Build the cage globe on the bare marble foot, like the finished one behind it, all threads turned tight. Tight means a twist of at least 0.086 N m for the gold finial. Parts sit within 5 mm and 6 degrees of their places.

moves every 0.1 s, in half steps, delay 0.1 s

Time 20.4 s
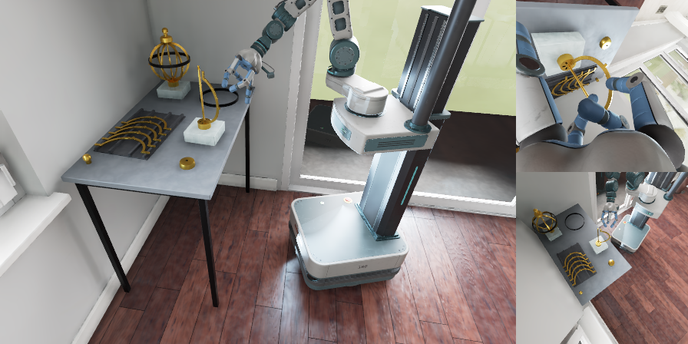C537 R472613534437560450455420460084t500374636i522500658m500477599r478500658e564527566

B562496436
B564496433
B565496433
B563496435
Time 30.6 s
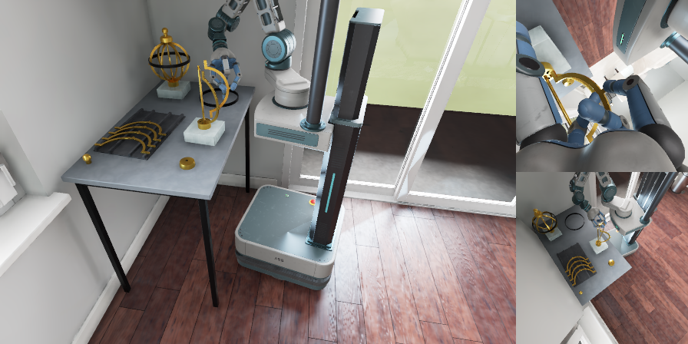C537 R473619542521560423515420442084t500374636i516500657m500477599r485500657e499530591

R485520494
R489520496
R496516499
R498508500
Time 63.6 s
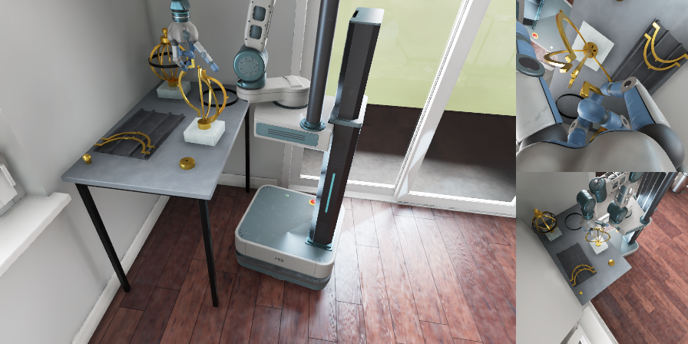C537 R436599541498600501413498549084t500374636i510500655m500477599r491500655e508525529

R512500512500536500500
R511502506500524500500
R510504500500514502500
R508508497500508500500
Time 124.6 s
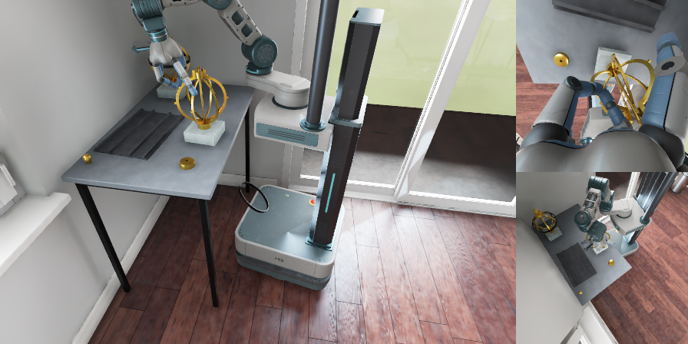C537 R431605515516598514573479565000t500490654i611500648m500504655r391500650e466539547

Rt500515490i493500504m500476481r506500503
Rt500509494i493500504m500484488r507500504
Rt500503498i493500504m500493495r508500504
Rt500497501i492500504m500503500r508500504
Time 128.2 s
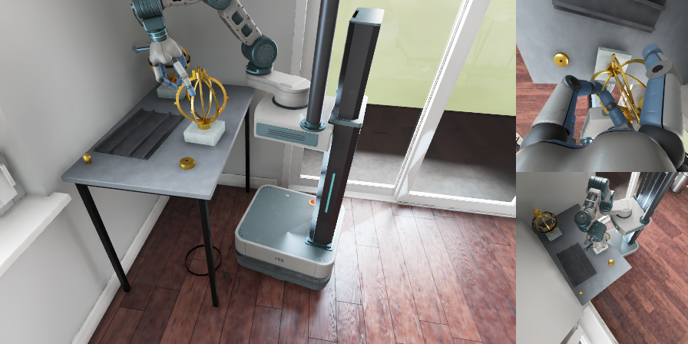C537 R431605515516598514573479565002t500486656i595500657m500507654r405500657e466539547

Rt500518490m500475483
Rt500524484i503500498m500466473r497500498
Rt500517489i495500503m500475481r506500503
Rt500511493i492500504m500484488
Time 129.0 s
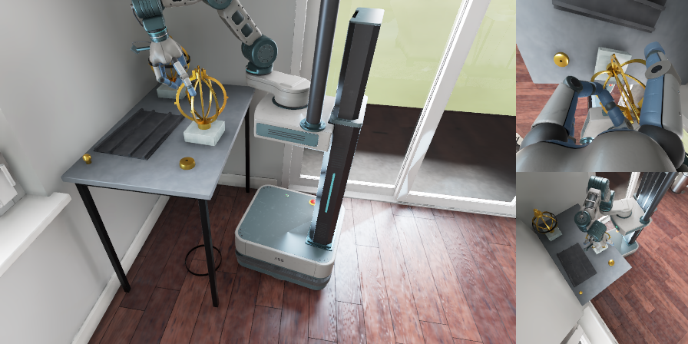C537 R431605515516598514573479565000t500489655i596500657m500504653r404500657e466539547

R500498500i508500495r492500496
R499490494t500497501i512500493m500504502r487500493
R498480488t500493501i515500491m500510502r485500491
R495472481500506500500t500490501i519500487m500515502r485500491
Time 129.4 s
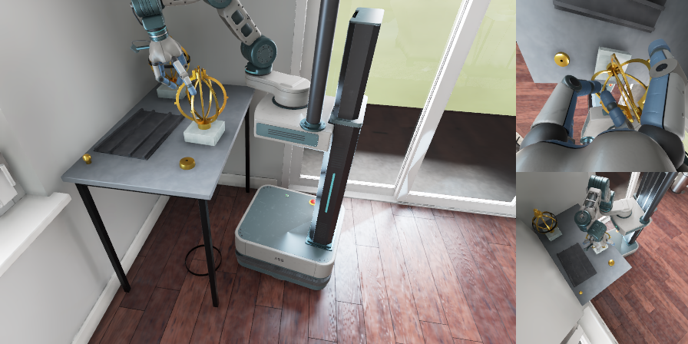C537 R431603514516598514573479565005t500485656i604500652m500509655r396500653e466538547

R494468475500516500500i517500488r486500490
R494476464503540504500t500497501i512500491r488500491
R493488457507564505500i507500495m500503500r492500493
R491496457509580507500t500501500r495500495
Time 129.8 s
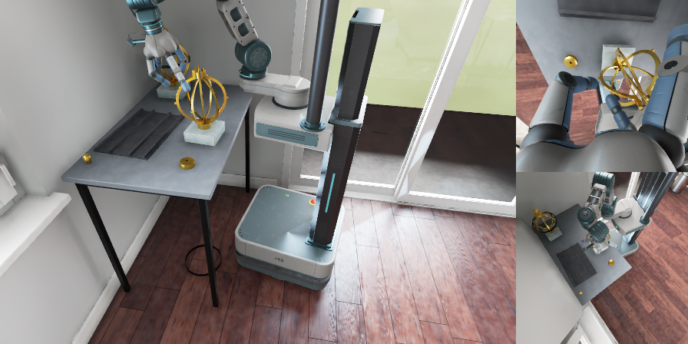C537 R430598508518598512585479548027t500476658i622500640m500523657r380500642e469532542

R489498457509586507500m500499501
R490498463509586507500t500501500
R491500467509586509500m500499500
R489500471509586509500t500501500
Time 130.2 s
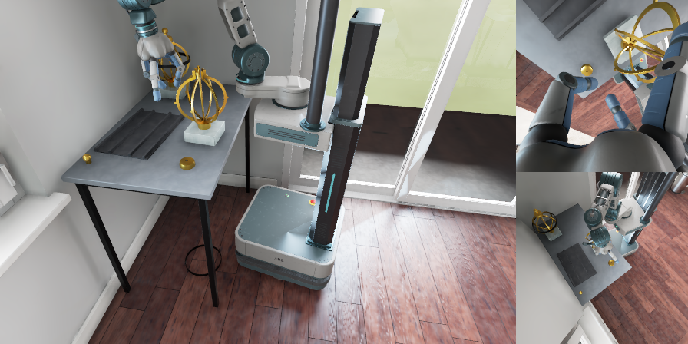C537 R428598499519598506597482487026t500477658i624500638m500523658r376500638e472529533

R489500480509586509500t500501500m500499500
R491502479510586511500m500499500
R491506483510586511500
R492506489510586511500
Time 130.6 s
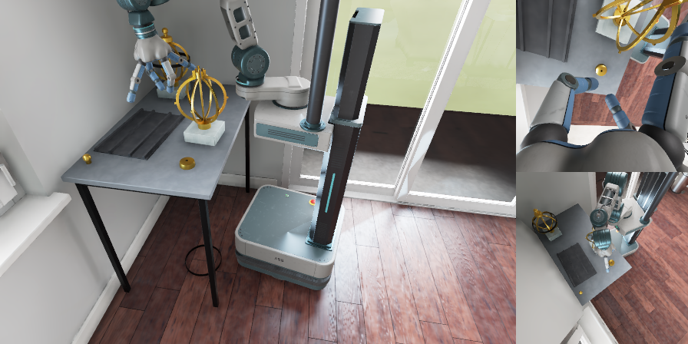C537 R426599494515599502571491430024t500478658i624500638m500522658r376500638e476527529

R492510489510586511500
R492512489508586513500
R492514491508586515500
R491516493508586515500
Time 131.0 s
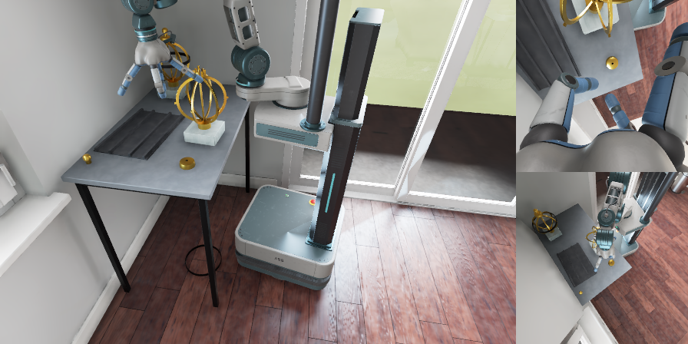C537 R424602492508600501514500401024t500479658i624500638m500521658r376500638e480526527

R492520491506586515500
R492524491505586519500
R492526491504586522500
R494530487504584522500
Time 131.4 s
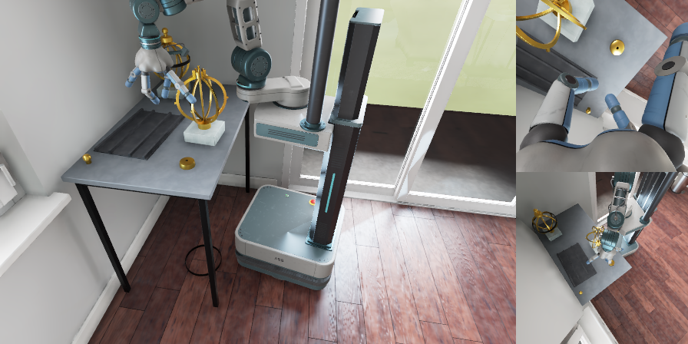C537 R421607490495600504445501416024t500479658i624500638m500521658r376500638e485525523

R494534485502582522500
R494536485500574522500e512498464
R495532485500566522500
R498526486499552518500
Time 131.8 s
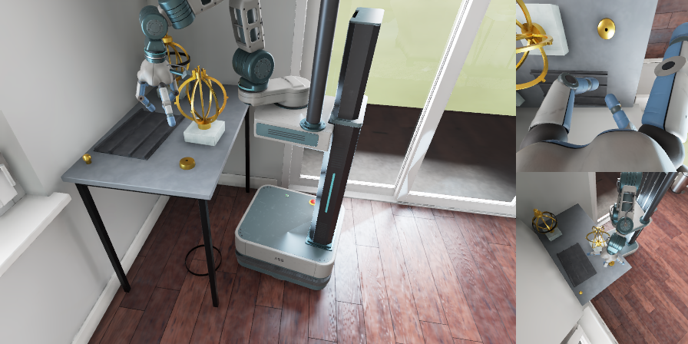C537 R420613488484598510412491453024t500479658i624500638m500521658r376500638e487525517

R499520492499540516500
R500512498500522510500
hold
R500500500500500500500
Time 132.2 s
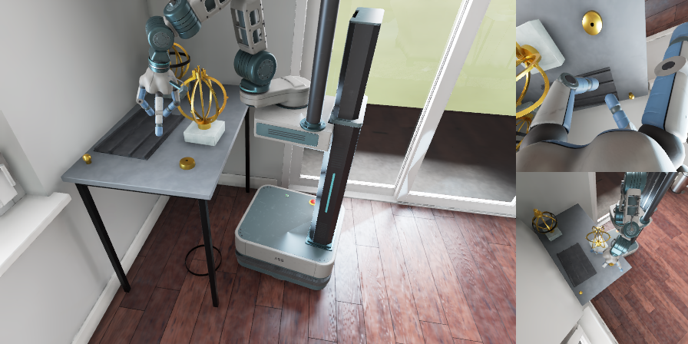C537 R419617486478596514405482476024t500479658i624500638m500521658r376500638e488525512

R500500500
hold
B498500501
B492500502
B483500504
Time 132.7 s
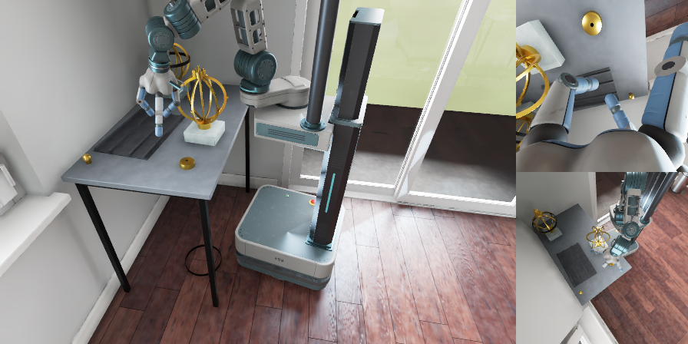C537 R420617486478597514405482476024t500479658i624500638m500521658r376500638e490525512

B474500506
B465500508
B457500510
B450499512
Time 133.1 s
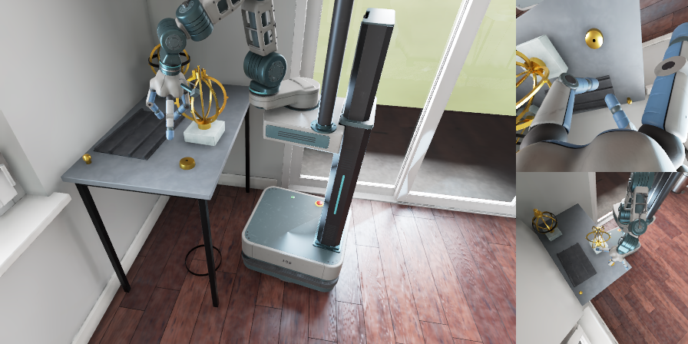C537 R430617480478597513405482474024t500479658i624500638m500521658r376500638e499525507

B444499513
B439499512
B436499512
B433499514
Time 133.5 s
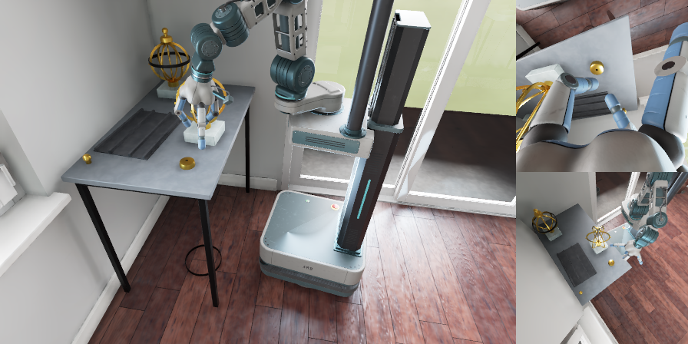C537 R456617467477597513406482470024t500479658i624500638m500521658r376500638e523525497

B432499514
B433499513
B436499513
B439499513
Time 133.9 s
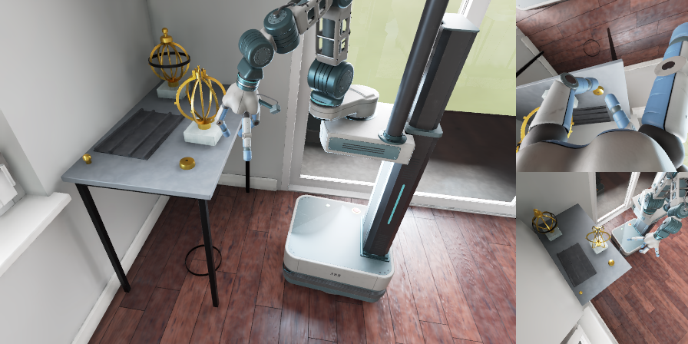C537 R491617452477597511408482466024t500479658i624500638m500521658r376500638e561525484

B443499512
B448500510
B455500508
B463500508
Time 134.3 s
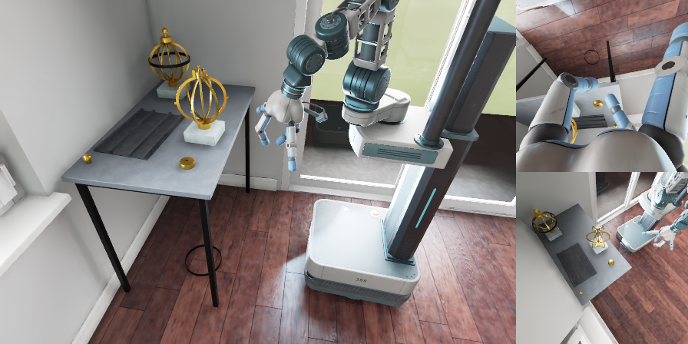C537 R515617442476596511409482463024t500479658i624500638m500521658r376500638e580525478

B471500508
B480500505
B490500503
hold
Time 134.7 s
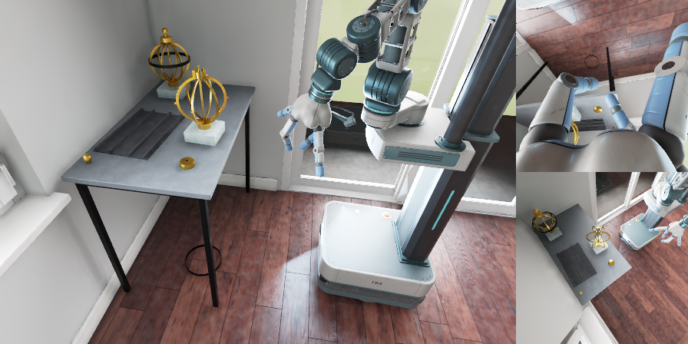C537 R530617437476596510410481461024t500479658i624500638m500521658r376500638e594525474

hold
hold
hold
hold
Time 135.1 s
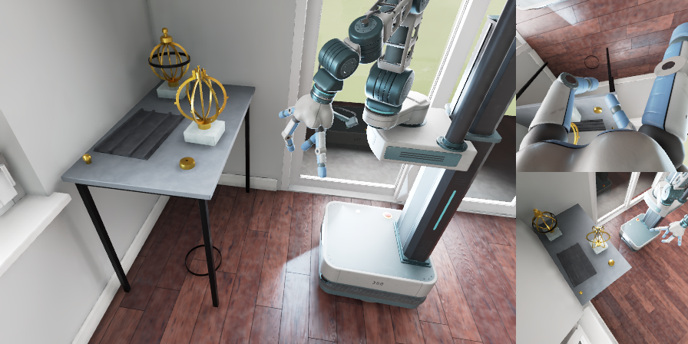C537 R530617437476597510410482461024t500479658i624500638m500521658r376500638e594525474

R500504500
R500510500e500510500
R500516500e500518500
R500522500e500524502
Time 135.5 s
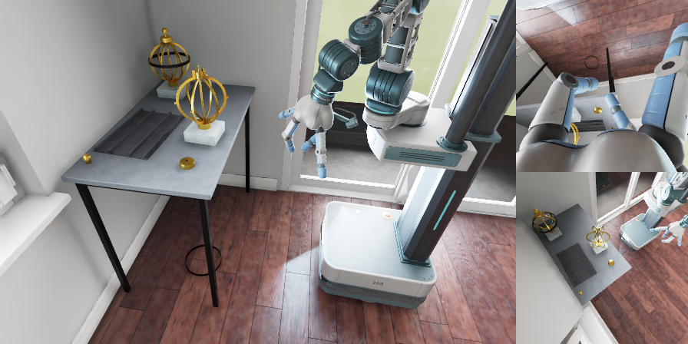C537 R530618437476597510410482461024t500479658i624500638m500521658r376500638e594526473

R500528500e500530500
R500534502e502536500
R500540500e500540500
R500546500e498542498
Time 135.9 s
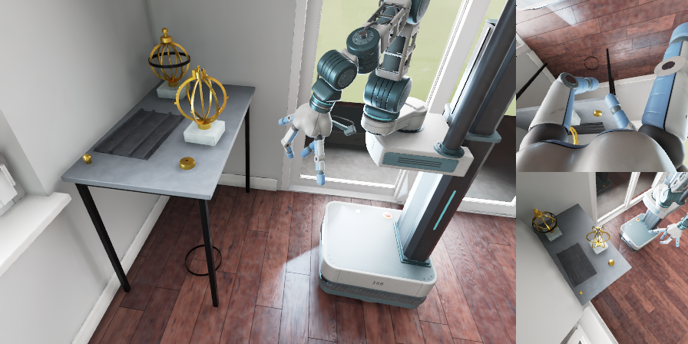C537 R530624437476597510410482461024t500479658i624500638m500521658r376500638e594532474

R500552500e498542498
R500550500e498542498
R500542500e500542500
R500540500e500542502
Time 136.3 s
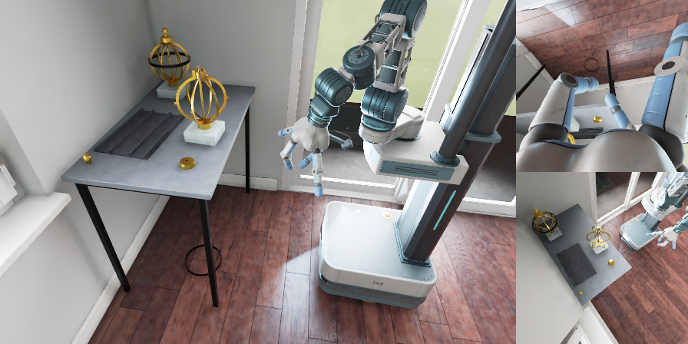C537 R530635437476597510410482461024t500479658i624500638m500521658r376500638e593541473

R500540500e500542502
R500542502e500542500
R500540502e502542500
R500540500e502542500
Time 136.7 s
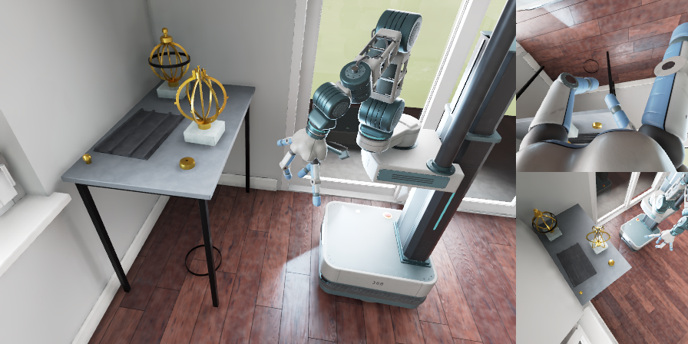C537 R530644437476597510410482461024t500479658i624500638m500521658r376500638e593550473

R500542500e500542500
R500542500e500542500
R500544500e500542500
R500542500e500542500
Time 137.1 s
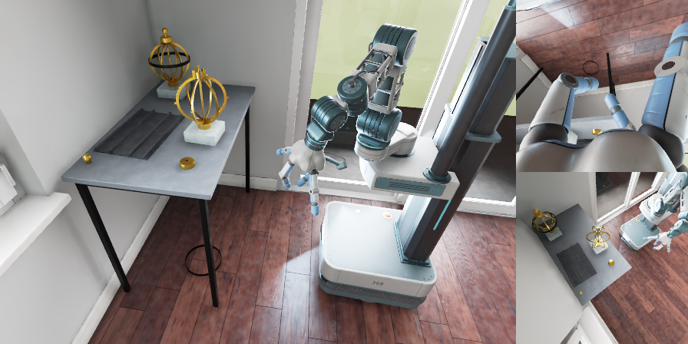C537 R530653437476597510410482461024t500479658i624500638m500521658r376500638e593559473

R500540500e500542502
R500538500e500542502
R500542500e500542500
R500544500e500542500
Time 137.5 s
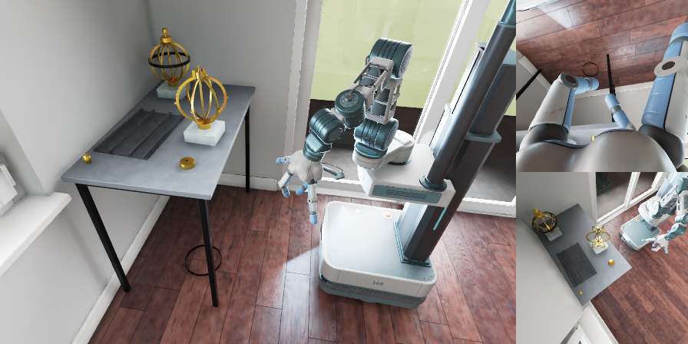C537 R530661437476597510410482461024t500479658i624500638m500521658r376500638e593568473

R500542500e500542500
R500540500e502542500
R500542500e500542500
R500542500e500542500
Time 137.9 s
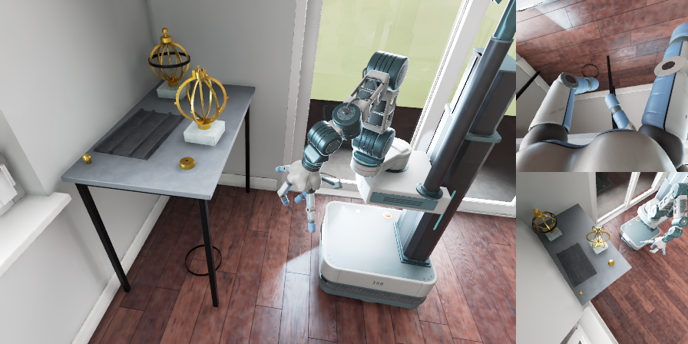C537 R530670437476597510410482461024t500479658i624500638m500521658r376500638e593577473

R500542502e500542502
R500540502e502542502
R500542500e500542500
R500540500e500542500
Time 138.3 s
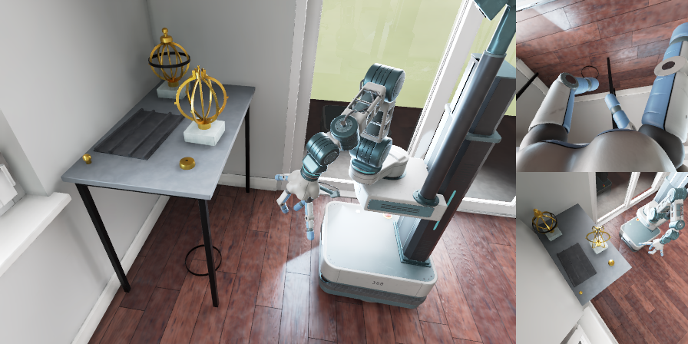C537 R530681437476597510410482461024t500479658i624500638m500521658r376500638e593588473

R500542500e500542500
R500544500e500542500
R500542500e500542500
R500538500e502542502
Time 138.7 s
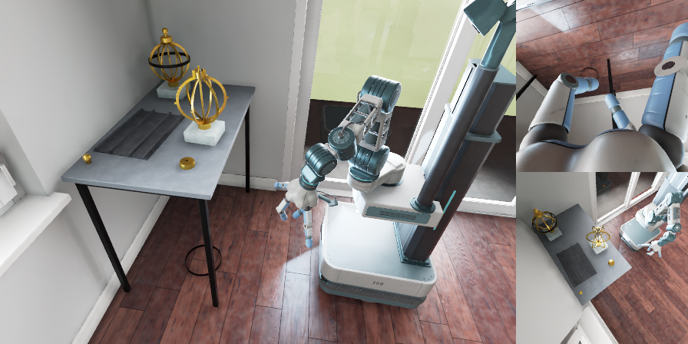C537 R530690437476597510410482461024t500479658i624500638m500521658r376500638e593597473

R500542500e500542500
R500542500e500542500
R500542500e500542500
R500540500e500542502
